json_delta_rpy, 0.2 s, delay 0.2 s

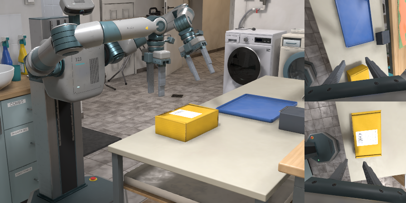R 610 -89 174, 1 0 -100, 95 -30 0, 60. L 626 260 185, 50 -3 -87, 86 -6 50, 80. Base. Camera 1522 -1307 570, -58 76 -28, 80 61 0

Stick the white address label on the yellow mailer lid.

{"right": {"position": {"x": -0.6, "y": -1.3, "z": -0.6}}, "left": {"position": {"x": 0.1, "y": -0.3, "z": -0.1}}}
